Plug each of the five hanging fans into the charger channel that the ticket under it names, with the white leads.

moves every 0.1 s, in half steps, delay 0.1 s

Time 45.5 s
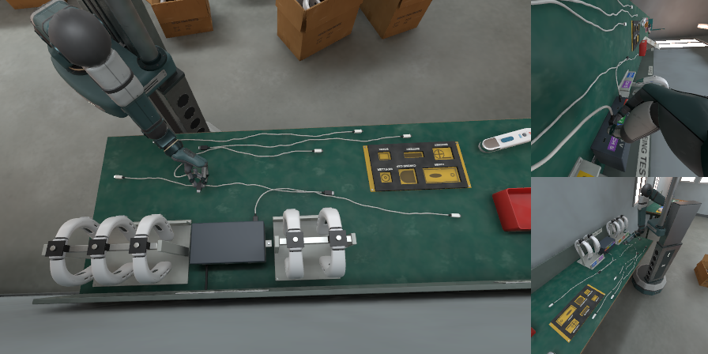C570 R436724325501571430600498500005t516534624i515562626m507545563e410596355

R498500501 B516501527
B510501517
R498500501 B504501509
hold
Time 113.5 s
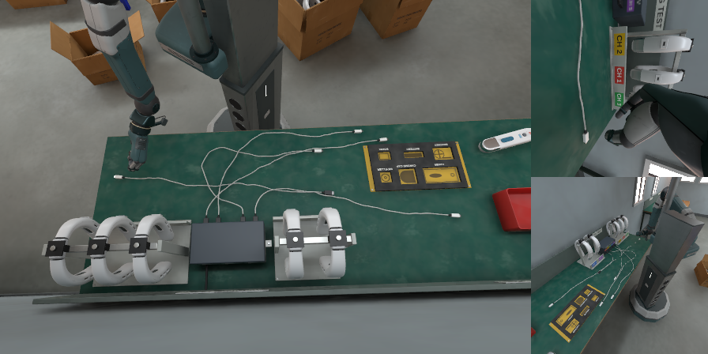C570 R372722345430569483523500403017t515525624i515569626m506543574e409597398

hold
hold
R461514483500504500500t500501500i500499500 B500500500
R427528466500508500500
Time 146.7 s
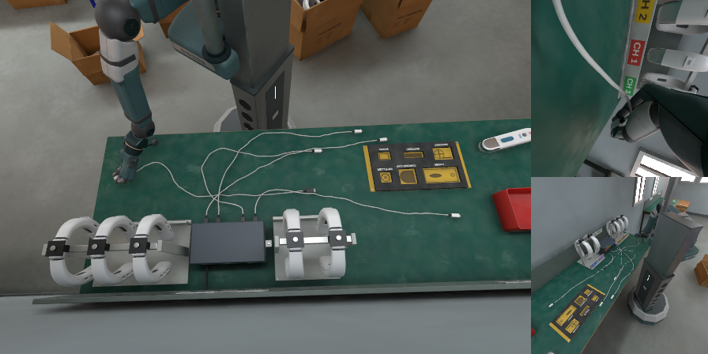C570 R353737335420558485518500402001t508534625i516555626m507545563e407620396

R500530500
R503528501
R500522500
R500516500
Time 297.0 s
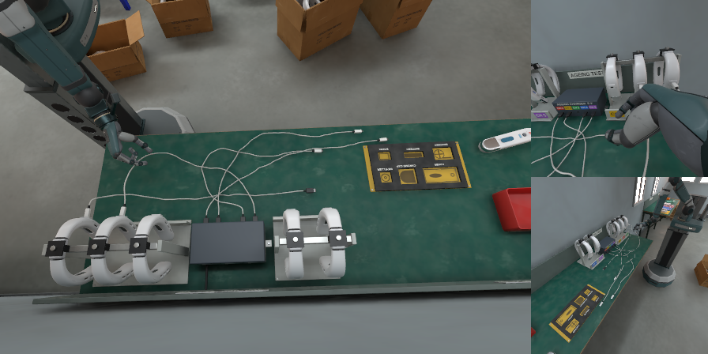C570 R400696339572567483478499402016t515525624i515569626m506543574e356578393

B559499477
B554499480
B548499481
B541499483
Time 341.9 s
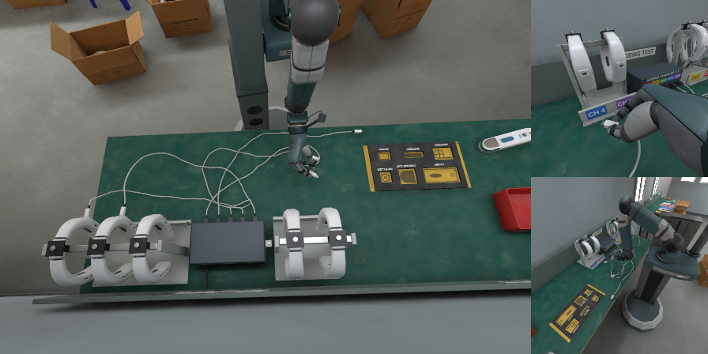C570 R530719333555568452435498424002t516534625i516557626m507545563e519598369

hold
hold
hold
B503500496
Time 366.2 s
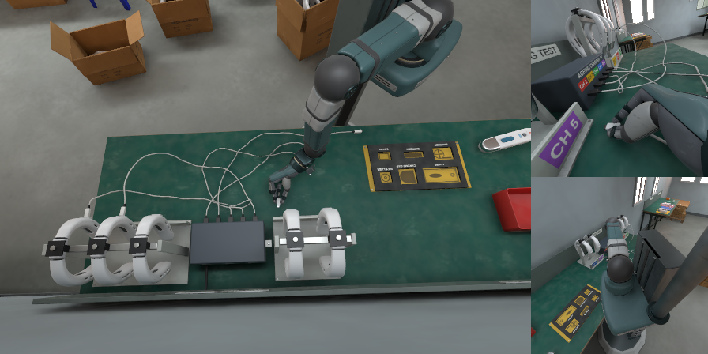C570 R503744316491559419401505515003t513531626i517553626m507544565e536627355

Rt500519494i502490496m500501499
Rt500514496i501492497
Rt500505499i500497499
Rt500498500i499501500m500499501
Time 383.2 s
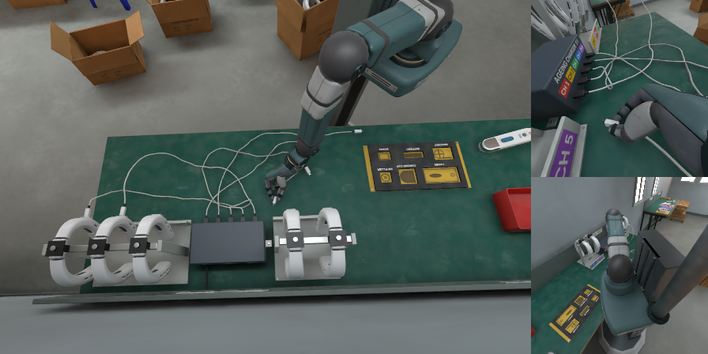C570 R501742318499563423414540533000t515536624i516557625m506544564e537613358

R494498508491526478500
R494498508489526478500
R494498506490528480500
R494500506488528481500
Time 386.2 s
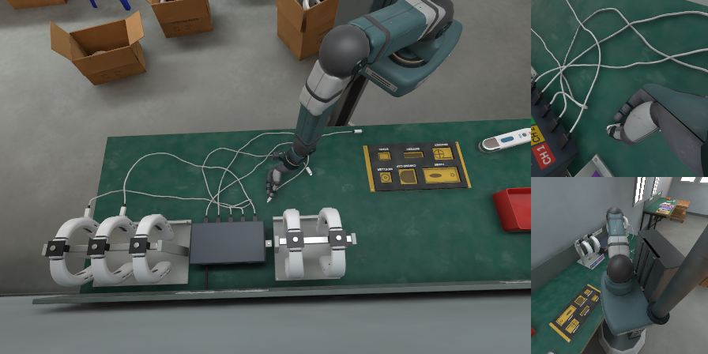C570 R496742322470545416464576553005t515532624i516563625m507542570e536611359

R499500511500502500500m499503505
R502496512m499502503
R504490511498502501500m499503503
R505484509498502501500m500502502
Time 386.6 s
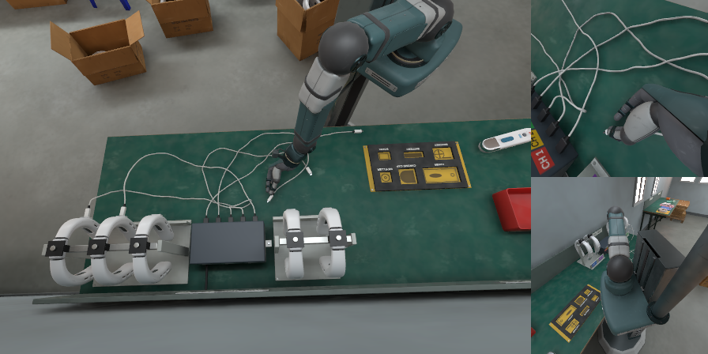C570 R496742324470545416465576554006t515532624i516563626m506543573e536610360

R507480508m501500500
R506478506m500499499
R506480506
R503486503m500499500
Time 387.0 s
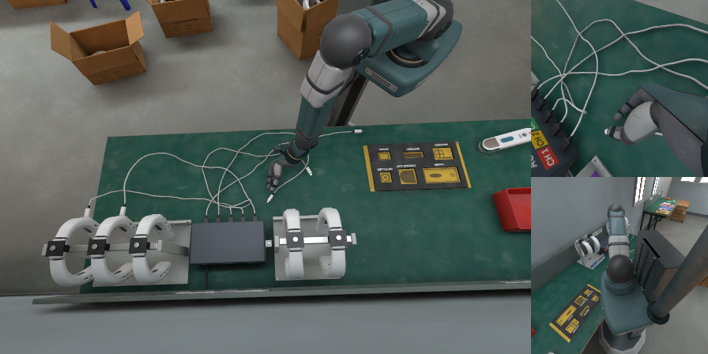C570 R497737327469545416465576554006t515532624i516562626m506544574e537605362

hold
R500500500
hold
hold
hold
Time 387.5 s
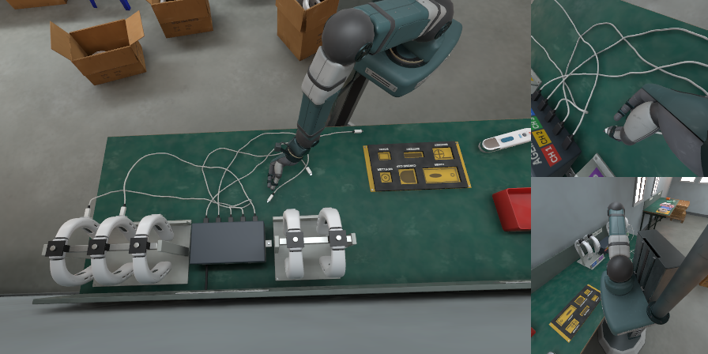C570 R498736327468545416465576554006t515532624i516562626m506543574e537605362

R507476515508492504500t500501500i500497499
R511456528513482508500t501506499i501492498m500500498
R512456526517474514500t500501500i500497499m500500499
R509470516519470515500t501506498i501493498m500500498
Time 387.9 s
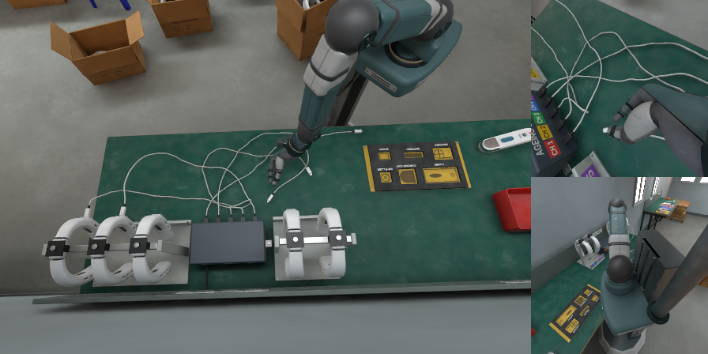C570 R500730331475550417454570555000t516535623i516557624m506543573e538598365

R509480508519470513500t499500500i500501500m500500501
R508486506519470513500t500505499i500495499m500500499
R509490503519470513500t500509497i501492497m500500497
R507492502517470514500t500497502i499505502m500500501
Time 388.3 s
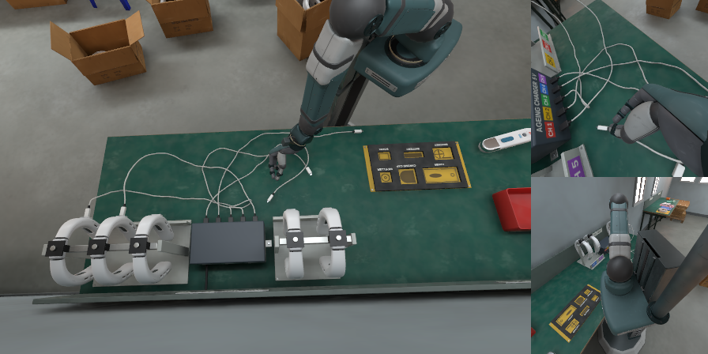C570 R502727333487558420438558553000t515538623i517554624m506543573e539594367

R506492500517470514500t500494502
R508492500519468513500m500500502
R508494500519468513500m500500501
R508496500517468514500t500499500i500501500
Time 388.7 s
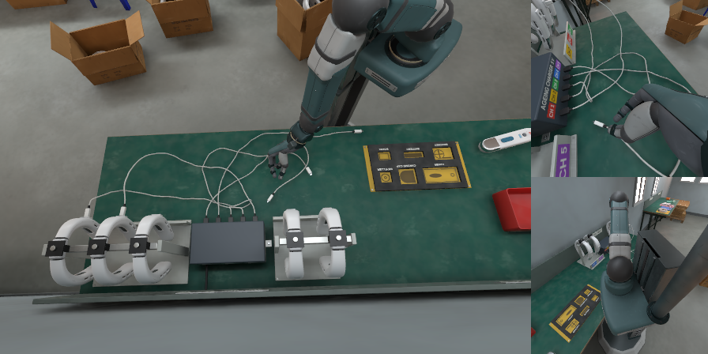C570 R504725333498568427422545543002t515534624i516559626m506543574e540592368

R508496498517470514500
R508496498517468514500
R507496496519468513500
R507496496519468513500
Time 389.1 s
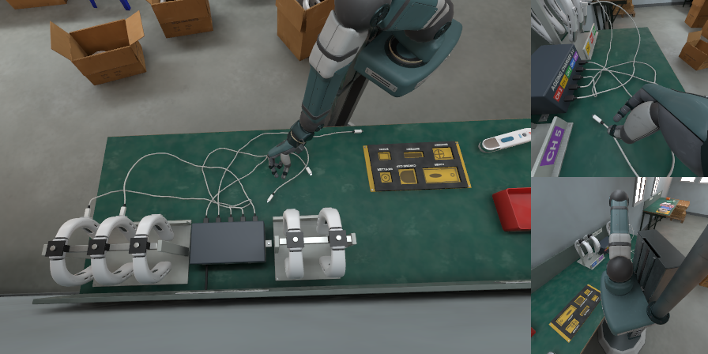C570 R506725333507577437409531529003t515534624i516560626m506543574e541591368

R507496496517470514500
R510496497517470514500
R510496497519468513500
R509498495519468513500
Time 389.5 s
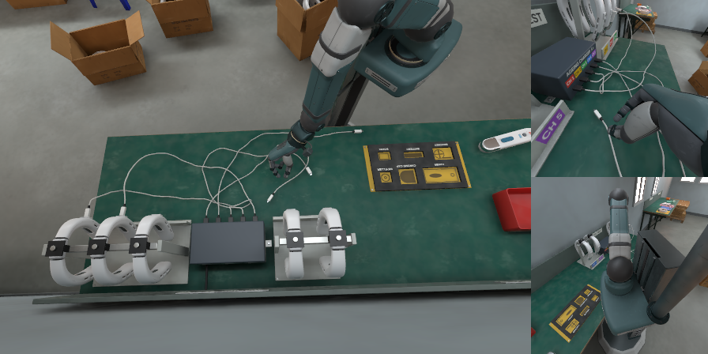C570 R507725333513587452402518507003t515534624i516560626m506543574e542589368

R509498495517470514500
R509496495516470512500
R510496497517470514500
R510498497517468514500
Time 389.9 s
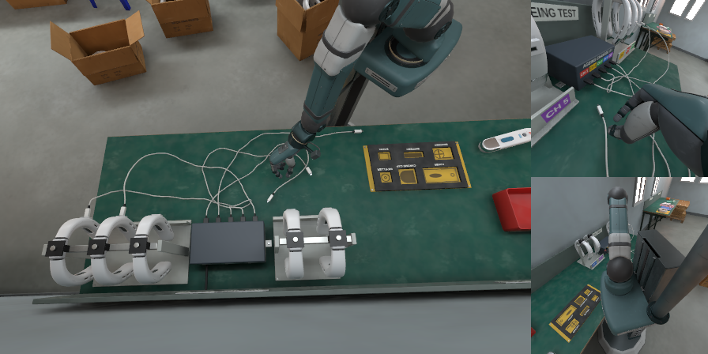C570 R509724333513593466401509486003t515534624i516560626m506543574e544587368

R510498497517468514500
R511498495517468514500
R511498495517468514500
R511498496517468514500
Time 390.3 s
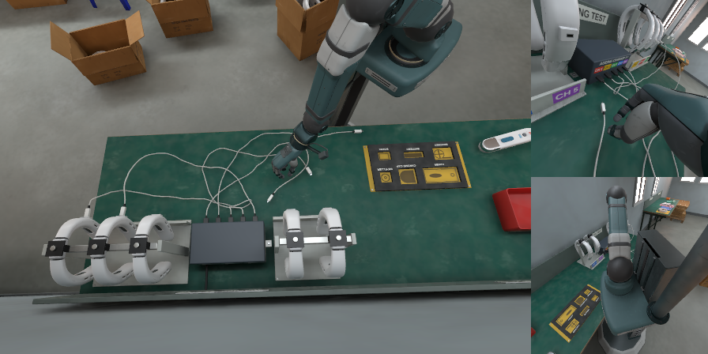C570 R511724333510597479406503467003t515534624i516560626m506543574e545587367

R511498496517468514500
R510498497517470514500
R510498497517470514500
R511498496517468514500
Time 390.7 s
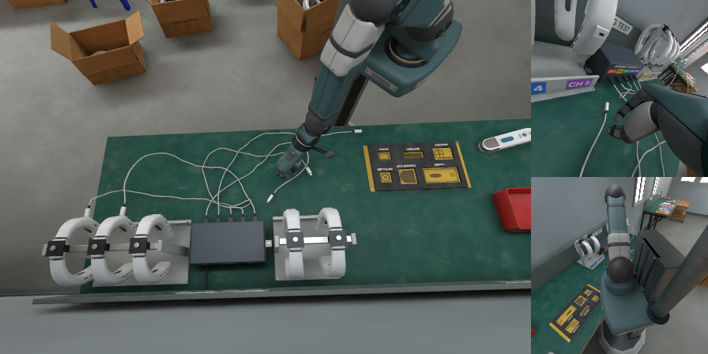C570 R513724333502600495417499444003t515534624i516560626m506543574e547585366

R511498496517468514500
R511500496515468514500
R511500496515470514500
R511500496515468514500
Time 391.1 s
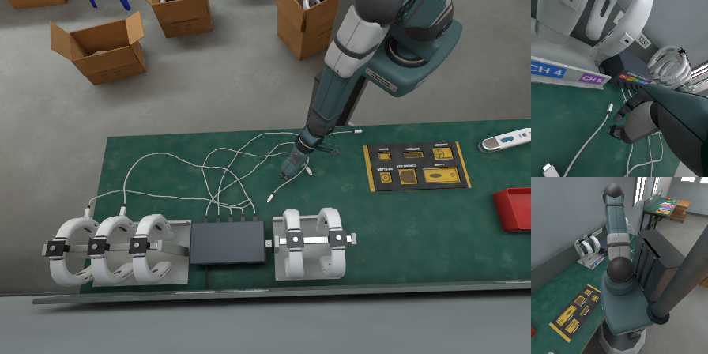C570 R515724333492599506433499426003t515534624i516560626m506543574e549585365

R511498496515468514500
R512498498515468514500
R512500498515468514500
R512500498515468514500
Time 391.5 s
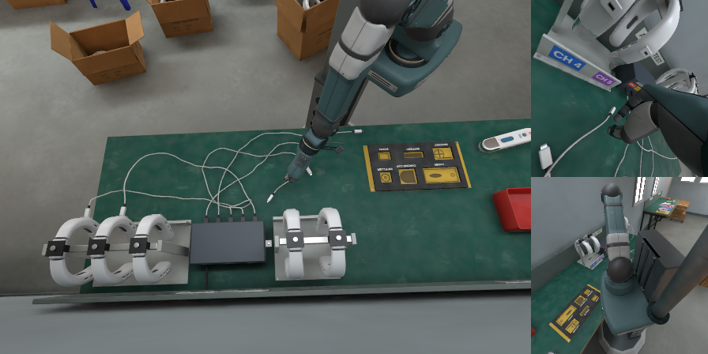C570 R517723333478597514452502412003t515534624i516560626m506543574e550584363

R512500498515468514500
R512500498515468514500
R512500498515468514500
R512500498515468516500
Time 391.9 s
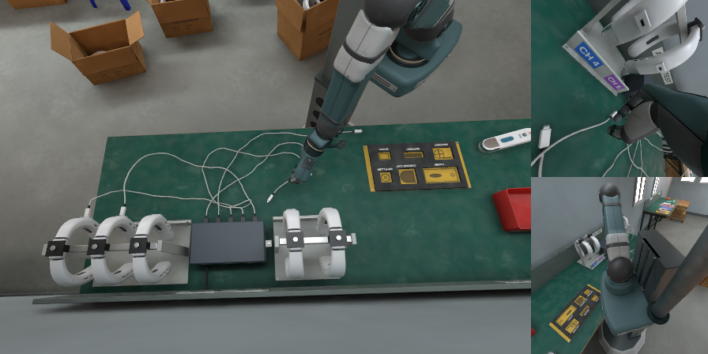C570 R518723333464592518473508404003t515534624i516560626m506543574e552584362

R513500500515470516500
R511500501514470517500
R511500501514470517500
R513500500515470514500
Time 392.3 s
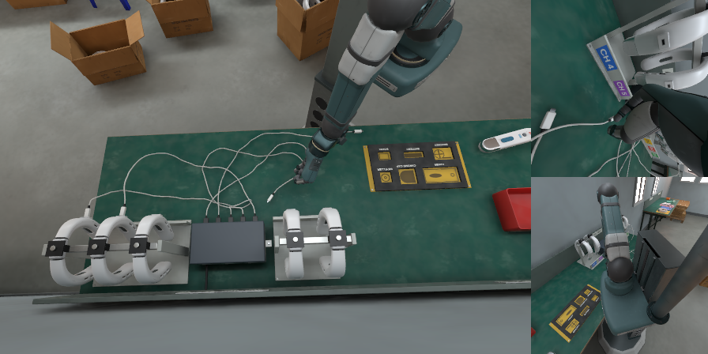C570 R520723333451585518491515402003t515534624i516560626m506543574e553584361

R508500500509482510500
R502500499503494503500
hold
hold
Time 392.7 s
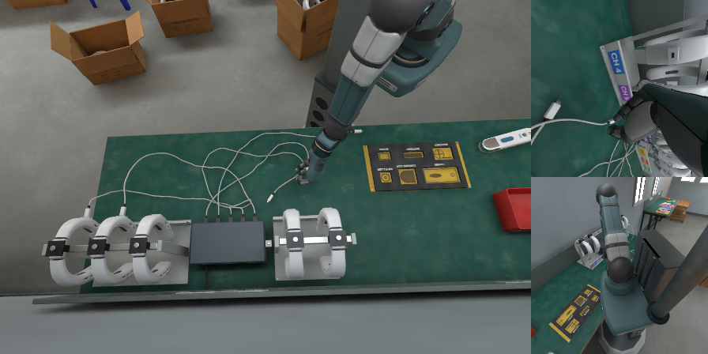C570 R521723333444582516502521402003t515534624i516560626m506543574e554584360

R504500501506488506500
R509500501512474513500
R513502502514468517500
R513502500514468519500
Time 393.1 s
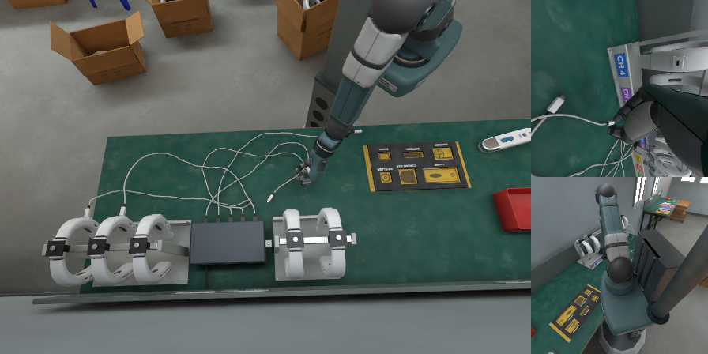C570 R522723333436576513514528405003t515534624i516560626m506543574e555585359

R511500501514468519500
R511500503514470517500
R511500503514470517500
R509502503514472517500
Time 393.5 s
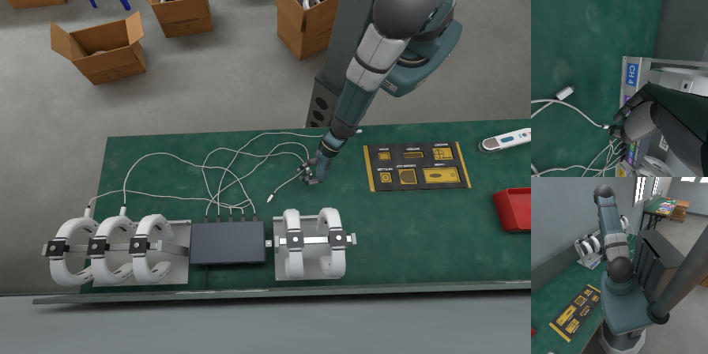C570 R524722333425566504530540414003t515534624i516560626m506543574e556586357

R505502503509482510500
hold
hold
R500500500500500500500 B499500501
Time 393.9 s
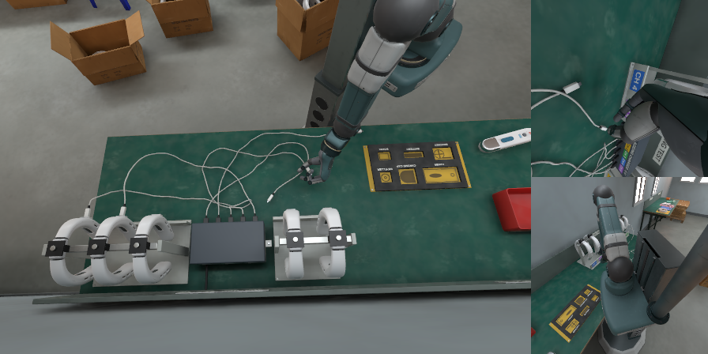C570 R525722333422562501535545418003t515534624i516560626m506543574e556586356

B497500505
B491500513
B484500523
R500498500 B477500529
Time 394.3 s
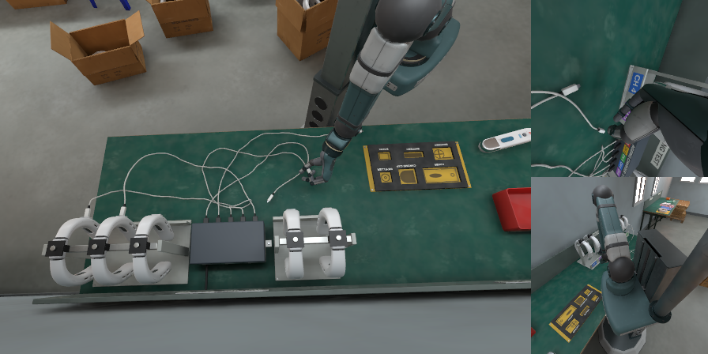C570 R527723332422562497539546420003t515534624i516560626m506543574e557586357

B472500534
R502500499 B466499542
B461499551
B457499557
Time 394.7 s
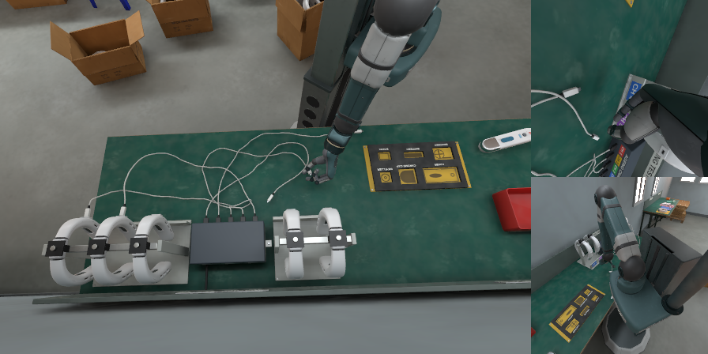C570 R530722332423562487549545426003t515534624i516560626m506543574e556586360

B454499564
B451498571
B449498576
B447497579
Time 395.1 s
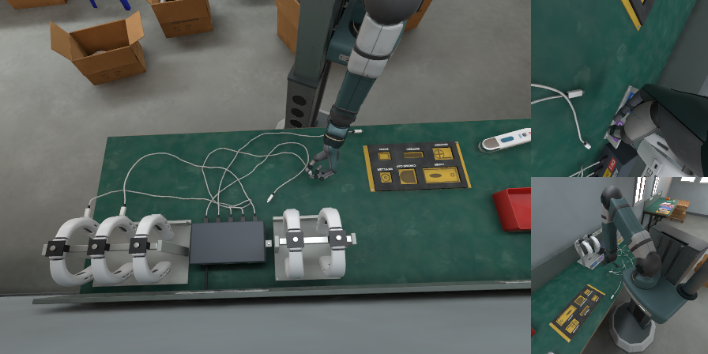C570 R533722334427562471563545437003t515534624i516560626m506543574e553586367

R502500499 B447497581
B448497580
B449497578
B451497576
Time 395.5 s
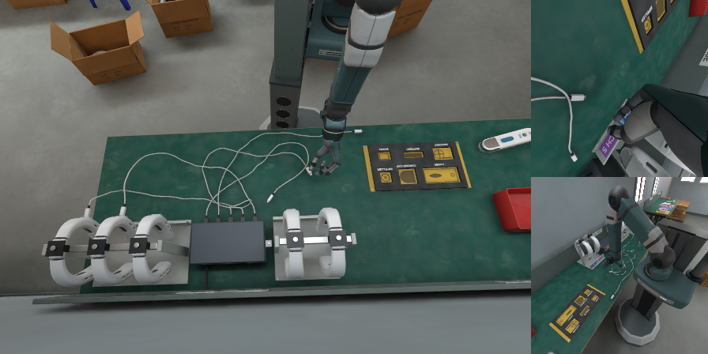C570 R537722337437562453578545456003t515534624i516560626m506543574e547586374

B454498572
B457498567
B462498560
B466498554
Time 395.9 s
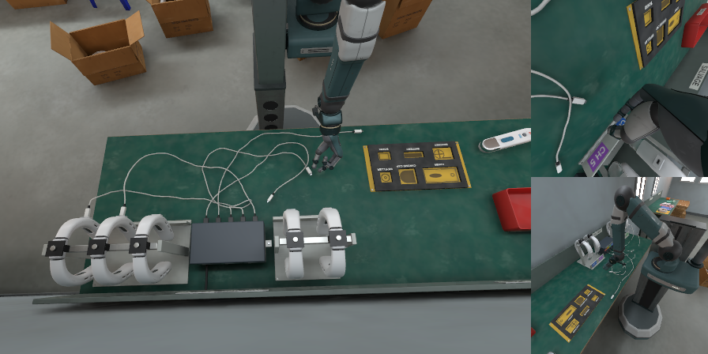C570 R540722340448562441585545473003t515534624i516560626m506543574e542586378

R499500498 B472499543
B478499533
B485500524
B491500516
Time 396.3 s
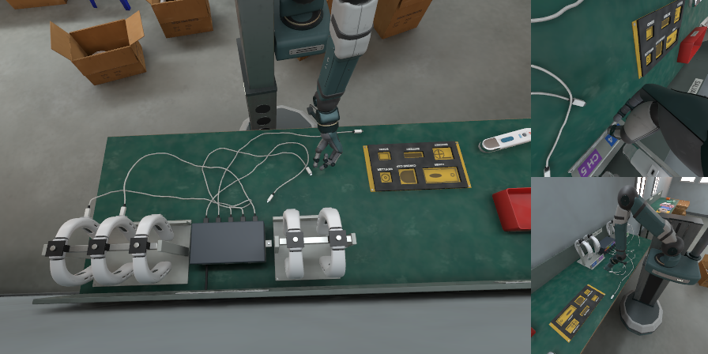C570 R540722341454562437587545481003t515534624i516560626m506543574e539586380

R500500500 B495500505
B487500491
B472500473
R494500500 B456502456
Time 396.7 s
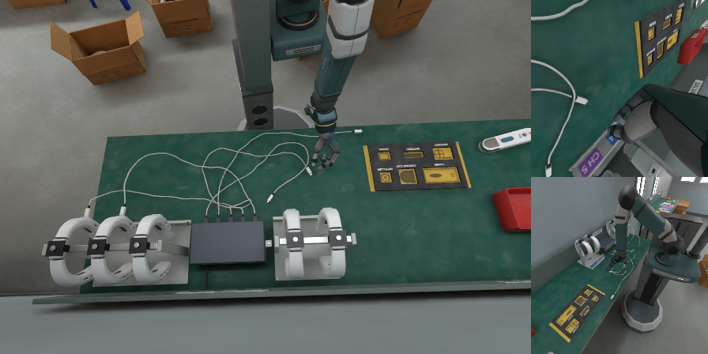C570 R536722340453562437587546481003t515534624i516560626m506543574e536586379

B448503445
R498500501 B447503446
B453502453
B464501464
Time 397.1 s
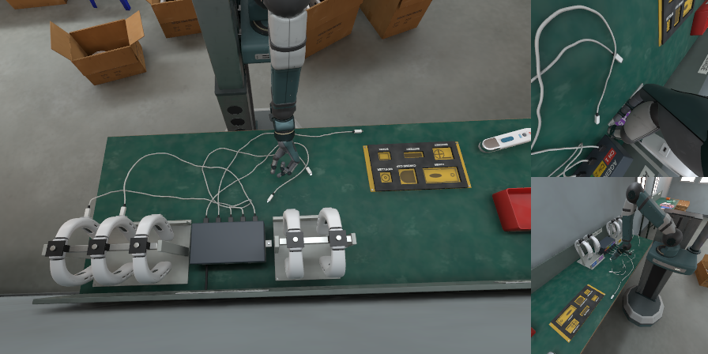C570 R494722334444562445583545467003t515534624i516560626m506543574e500586372

B480501479
R504500501
R506500500
hold
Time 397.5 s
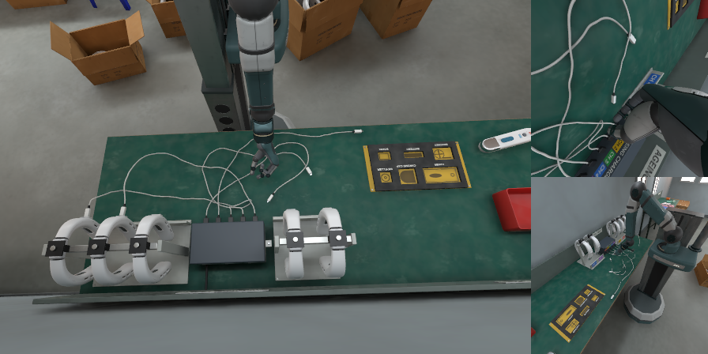C570 R485722333442562448581545464003t515534624i516560626m506543574e492586372

hold
hold
hold
hold
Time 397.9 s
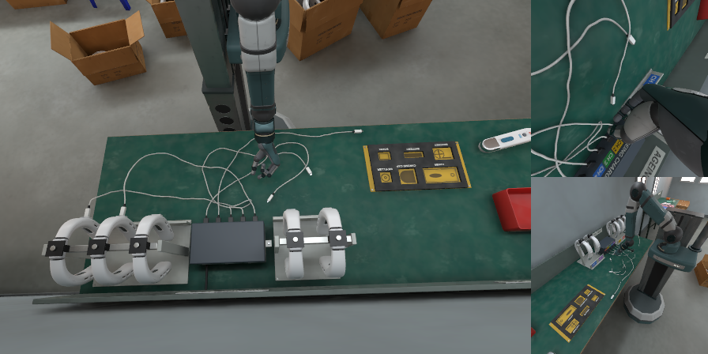C570 R486722333442562447581545464003t515534624i516560626m506543574e492586372

hold
R529518485500492500500
R558534471500486500500
R573542465500482500500
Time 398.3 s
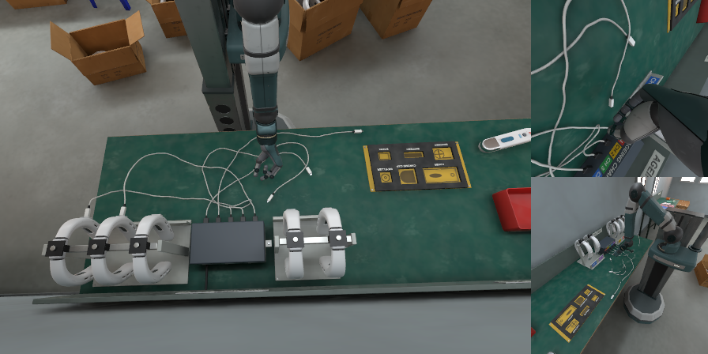C570 R491726330445562444583546468003t515534624i516560626m506543574e496590369

R571542465500484500500
R555544468500488500500
R538544474500492500500
R517538480
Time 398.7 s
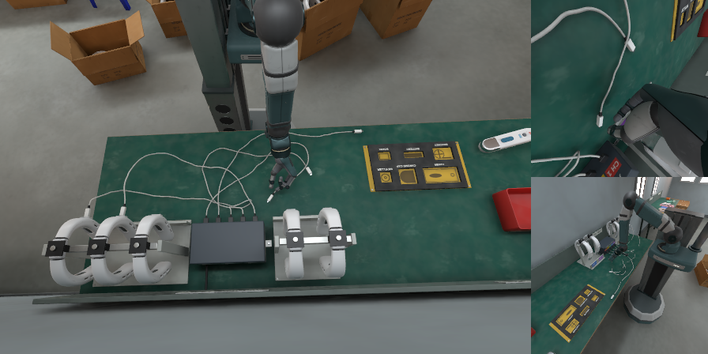C570 R502734324450562440585546476003t515534624i516560626m506543574e502597366

R502532487497500499500
R498518492
hold
hold
